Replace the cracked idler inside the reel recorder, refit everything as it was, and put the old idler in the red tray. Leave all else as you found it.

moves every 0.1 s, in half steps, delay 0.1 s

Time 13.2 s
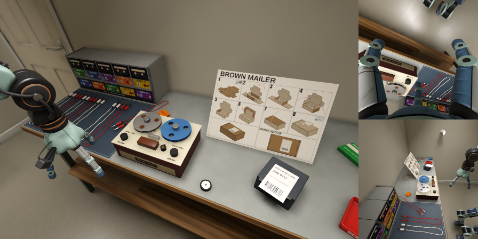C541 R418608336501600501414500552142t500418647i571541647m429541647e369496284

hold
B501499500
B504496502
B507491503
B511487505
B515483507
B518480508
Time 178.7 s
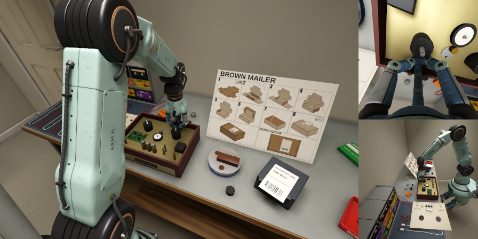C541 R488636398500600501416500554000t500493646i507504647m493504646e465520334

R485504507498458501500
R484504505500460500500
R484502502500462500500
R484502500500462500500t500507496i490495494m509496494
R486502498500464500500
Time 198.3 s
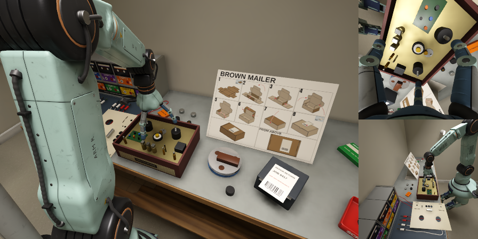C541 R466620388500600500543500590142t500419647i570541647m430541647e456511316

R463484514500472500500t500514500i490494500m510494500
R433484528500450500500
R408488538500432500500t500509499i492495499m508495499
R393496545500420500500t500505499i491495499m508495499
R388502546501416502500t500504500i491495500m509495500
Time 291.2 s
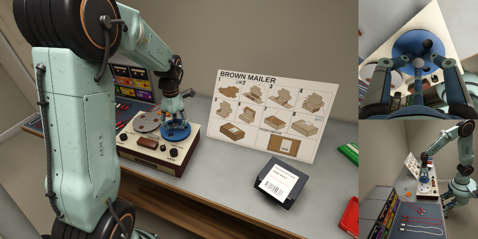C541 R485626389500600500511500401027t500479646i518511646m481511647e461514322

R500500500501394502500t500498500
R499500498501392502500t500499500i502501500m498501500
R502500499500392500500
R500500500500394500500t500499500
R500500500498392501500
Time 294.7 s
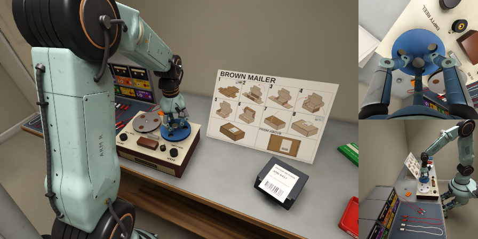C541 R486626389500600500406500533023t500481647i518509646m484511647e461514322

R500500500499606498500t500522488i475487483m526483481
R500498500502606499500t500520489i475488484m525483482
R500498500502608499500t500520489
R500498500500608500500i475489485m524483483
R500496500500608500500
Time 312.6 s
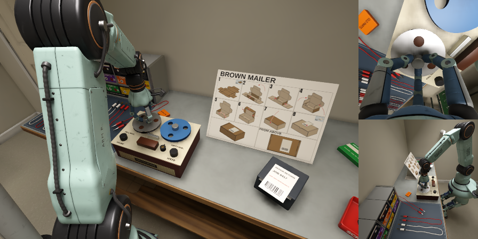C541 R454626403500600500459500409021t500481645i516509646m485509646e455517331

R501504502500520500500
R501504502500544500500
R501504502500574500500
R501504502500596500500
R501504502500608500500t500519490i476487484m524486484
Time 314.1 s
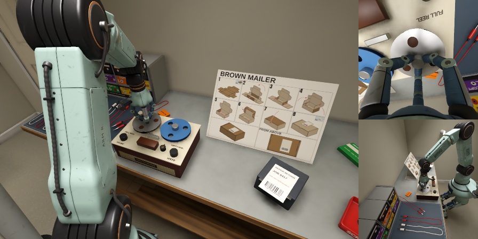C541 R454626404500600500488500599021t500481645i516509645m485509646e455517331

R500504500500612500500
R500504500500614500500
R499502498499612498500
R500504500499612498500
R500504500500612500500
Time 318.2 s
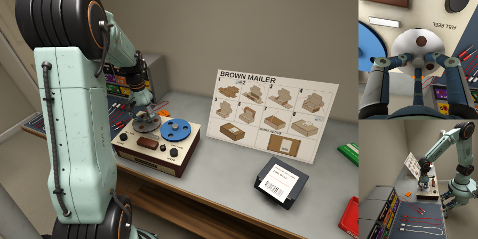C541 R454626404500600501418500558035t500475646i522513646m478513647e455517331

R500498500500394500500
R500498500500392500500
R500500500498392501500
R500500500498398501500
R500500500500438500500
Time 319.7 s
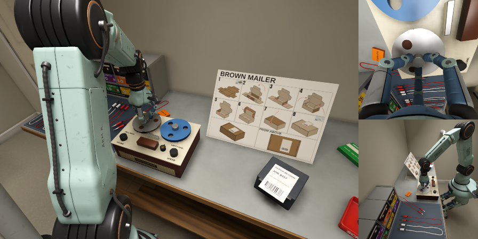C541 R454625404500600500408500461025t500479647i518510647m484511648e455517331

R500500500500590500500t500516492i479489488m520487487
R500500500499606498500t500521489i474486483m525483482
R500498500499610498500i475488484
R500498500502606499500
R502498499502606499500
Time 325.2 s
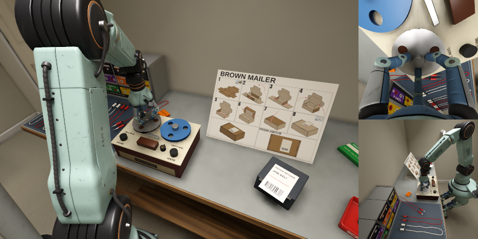C541 R454626404500600500404500473035t500474647i522513646m478513647e455517331

R500500500500436500500
R500500500500478500500
hold
hold
R500500500500502500500t500506500i496498501m505497500
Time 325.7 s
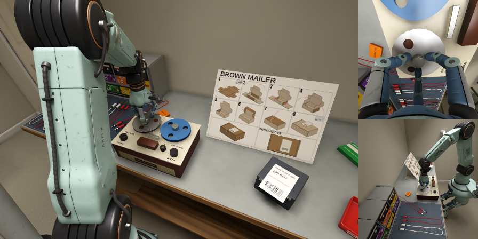C541 R454626404500600500416500446035t500474647i522513646m478513647e455517331

R500500500500504500500
R500500500500508500500t500506500i496498500m505497500
R500500500500510500500t500506500i495497500m506497500
R500500500500518500500t500501499i495497499m501499499
R500500500500532500500t500505498i494497498m506496497
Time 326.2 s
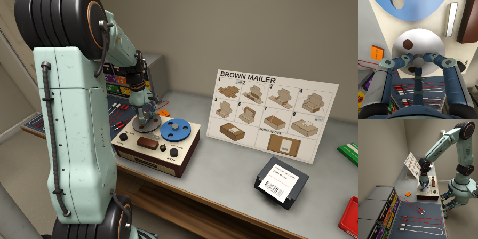C541 R454626404500600500411500455025t500480648i518510648m482510648e455517331

R500502500499564498500t500513493i484491491m516490490
R500500500499592498500t500517492i480490488m521488488
R500500500500604500500t500517492i479489488m521487488
R500498500502606499500t500519491i477488486m522486486
R500498500502606499500t500521489i474487483m524484484
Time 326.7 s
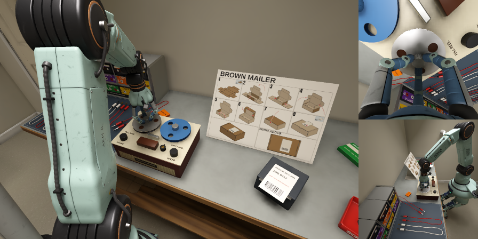C541 R454626404500600500405500532021t500482646i517509647m484510646e455517331

R498498501500610500500i473487483m525484483
R498498501500608500500
R498498501500606500500m525484483
R498498501500608500500
R498498501500608500500
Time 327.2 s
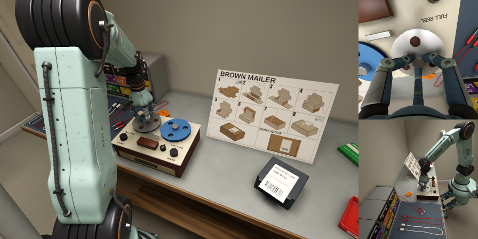C541 R454626404500600500477500597021t500482646i517509646m484509646e455517331

R498496501499610498500
R498498501499608498500
R498498501502608499500
R500496500502608499500
R500498500502608499500
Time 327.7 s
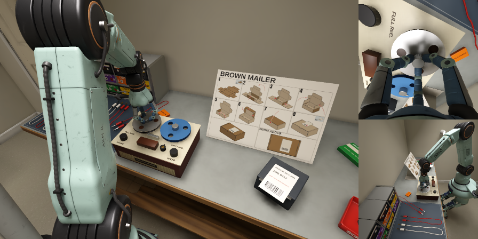C541 R454626403500600500571500571021t500482646i516509646m484509646e455517331

R501498502500606500500
R501496502500608500500
R500498500502608499500
R500498500500610497500
R501496502499608498500
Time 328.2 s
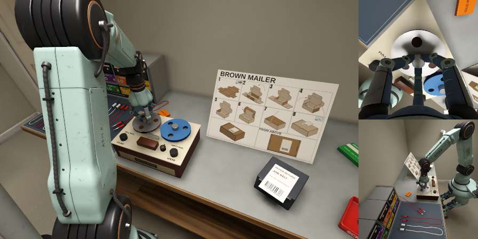C541 R454626404500600500598500478021t500482646i516509646m484509646e455517331

R501498502500606500500
R500498500502608499500
R500496500502610499500
R500498500499600498500i474487483m525483483
R500498500500564500500
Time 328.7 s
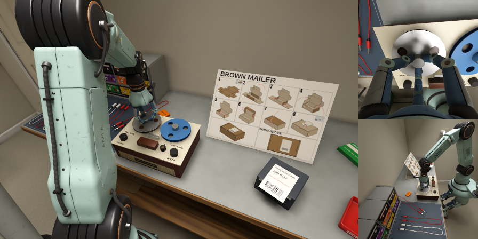C541 R454626404500600500536500407021t500482646i516509646m484509646e455517331

R500496500500522500500
hold
R500498500
hold
hold
R500496500
R500494500
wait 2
R500496500500496500500t500511495i486493493m514491493
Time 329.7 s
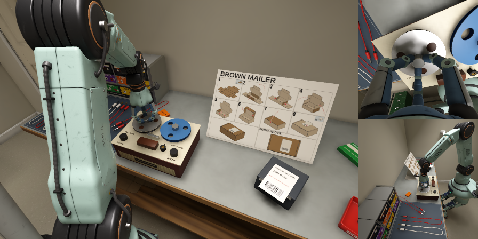C541 R454626404500600500527500404021t500482646i516510646m484509647e455517331

R500496500500492500500t500499500i499500500m501500500
R500496500500480500500t500498500i502501500m498501500
R500496500500464500500t500496500i503502500m497502500
R500498500500434500500t500494500i505502499m495503499
R500500500500406500500i505502500m496503499
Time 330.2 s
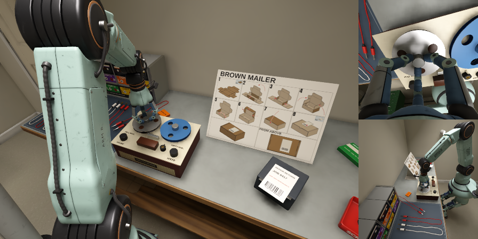C541 R454625404500600500548500412028t500478647i519512647m480511647e455517331

R502502499500396500500i503501500
R502502499500392500500m499501500
R500500500498392501500
R500500500498390501500
R500500500500394503500m501500500
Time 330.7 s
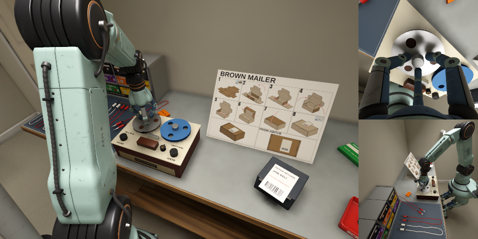C541 R454626404500600500600500491036t500474647i522513647m477513647e455517331

R500500500501392502500
R500500500500392500500
R499500498500392500500
R500500500498390501500
R500500500498390501500
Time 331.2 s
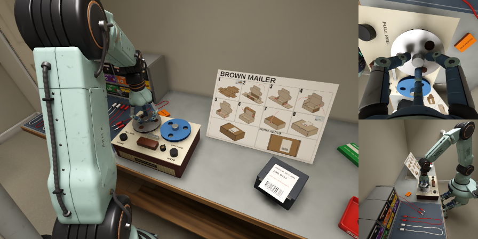C541 R454626404500600500560500580036t500474647i522513647m478513646e455517331

R500500500501394502500
R500500500501392502500
R500500500500392500500
R500500500500390500500
R500500500498390501500
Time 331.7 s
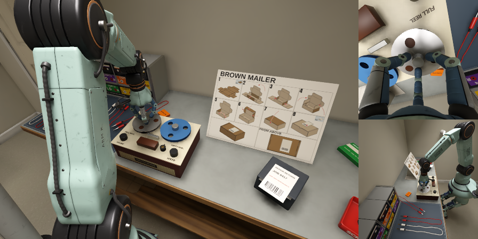C541 R454626404500600500464500593036t500474647i522513647m478513646e455517330

R500500500498390501500
R500500500500394500500
R500500500500394500500
R500500500500390500500
R500500500500392500500
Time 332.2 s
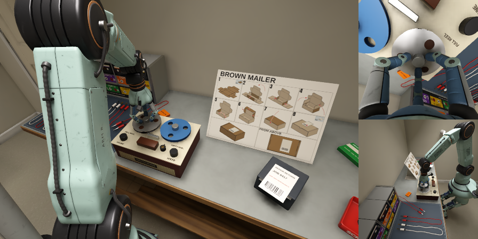C541 R454626404500600500402500519036t500474647i522513647m478513646e455517331

R500500500501390502500
R500500500500392503500
R500500500498392501500
R500500500500398500500
R500500500500434500500
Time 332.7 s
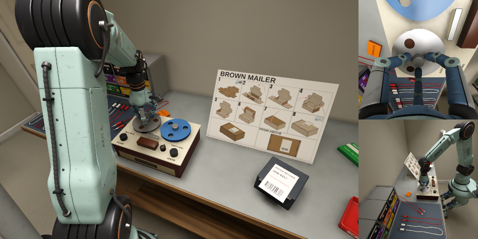C541 R454626404500600500432500426036t500474647i522513647m478513646e455517331

hold
hold
hold
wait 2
R500502500
hold
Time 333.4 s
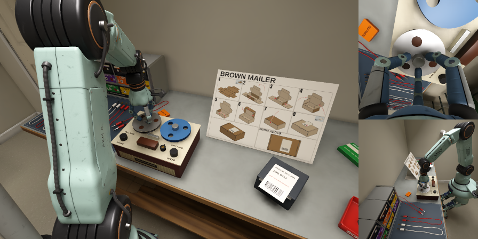C541 R454626404500600500447500415036t500474647i522513647m478513646e455517331

hold
hold
R500500500500502500500t500505500i496497500m504498500
R500500500500504500500
R500500500500506500500t500505500i495498500m504498500
R500500500500510500500t500505500i495498500m504497500
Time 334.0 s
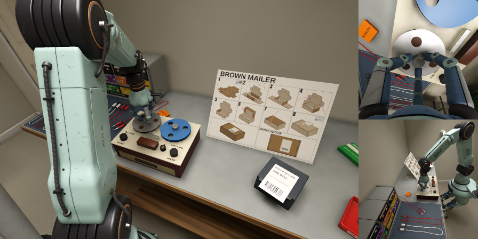C541 R454626404500600500445500416027t500479647i519511647m481511647e455517331

R500500500500518500500t500505500i495498500m504497500
R500500500500532500500t500504498i495497498m504497498
R500500500502564499500t500512494i485492491m514492492
R500502500502592499500t500519489i476487484m523486485
R500500500500602500500t500521489i473486482m525484483
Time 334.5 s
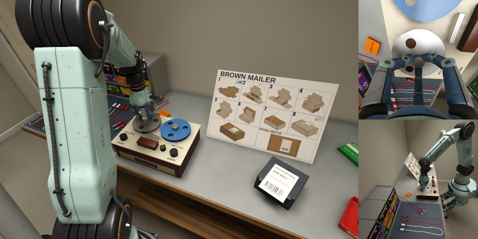C541 R454626404500600500413500450022t500482646i517508646m484511646e455517331

R498498501500608500500i474487483
R498498501500608500500
R498498501500608500500i473488483
R500498500499608498500
R500498500500608497500
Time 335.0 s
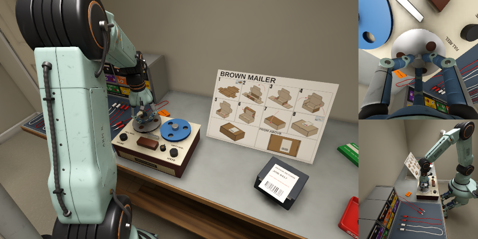C541 R454626403500600500411500546021t500482646i517508646m484510646e455517331

R500498503502608499500
R501498502500608500500
R501498502500608500500
R500498503502606499500
R501498502502606499500
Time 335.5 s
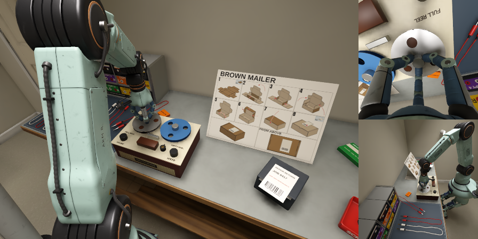C541 R454626404500600500493500600021t500482646i517508646m484510646e455517331

R501498502500606500500i474489484m523484484
R501498502499608498500
R501498502499608498500
R501498502502606499500
R501498502502608499500
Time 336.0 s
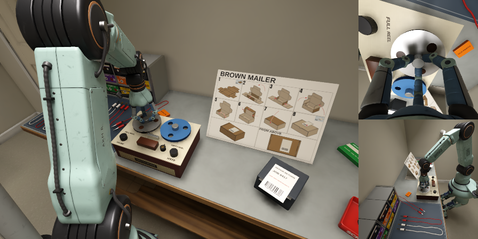C541 R454626404500600500580500560021t500482646i516509646m484510646e455517331

R501498502500608500500
R501498502500606500500
R500498500499608498500
R501496502500610497500t500520489i473491484m522483484
R501496502500608497500
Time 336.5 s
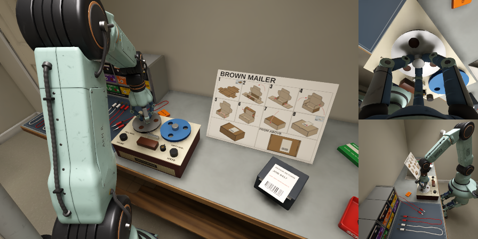C541 R454627404500600500593500464021t500482646i517508646m484510646e455517331

R500496500500600500500
R500496500500564500500
Ri472492484m522481483
R502496499i471494484m521479483
hold
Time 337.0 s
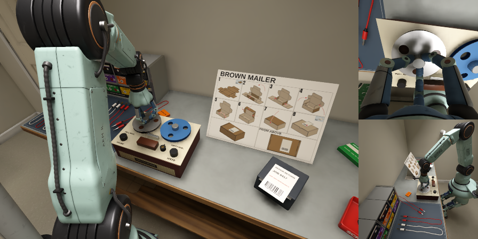C541 R454627404500600500567500425021t500482646i517506646m485512646e455517331

R502496499500502500500t500515493i479492489m518486489
R502498499t500505498i492499497m506494497
Rt500499500i501501500m499500500
Rt500497500i502502500m497501500
R500496500t500496500i504503500m496502500
R500484500t500483499i514511500m484507499
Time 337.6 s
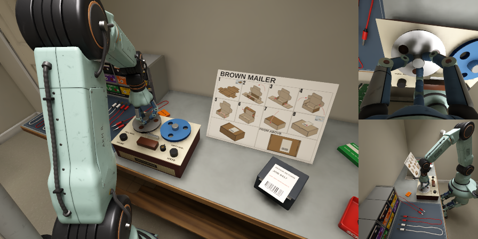C541 R454626404500600500566500425028t500478646i520507646m483514646e455517331

R500468500t500474500i520515501m478510500
R500446497t500480500i516513500m481508500
R499428493i509507500m489504500
R498412481t500498500i503503500m496501500
R498406466
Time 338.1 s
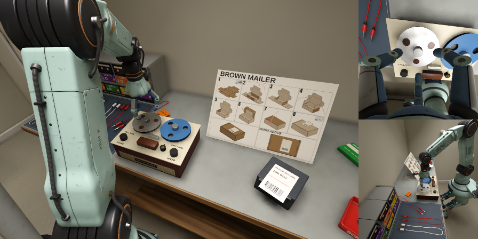C541 R454610402500600500566500425074t500454646i539522646m461523646e454513322

R498414456
R498432453
R500456464
R498476478
R500490490
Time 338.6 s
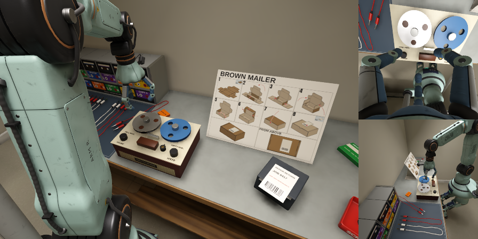C541 R454594392500600501566500425075t500454647i539522647m461523646e454509308

hold
hold
hold
hold
hold
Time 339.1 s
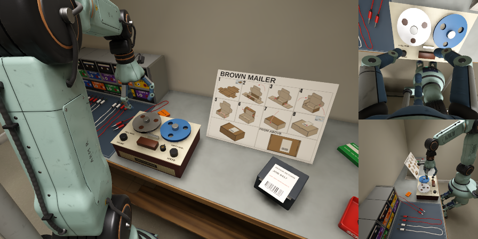C541 R454594391500600500566500425075t500454647i539522647m461523646e454509308

hold
hold
hold
hold
hold
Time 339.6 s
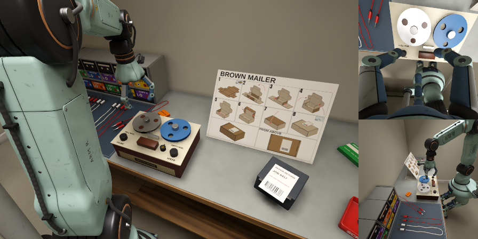C541 R454594391500600500566500425075t500454647i539522647m461523646e454509308

done
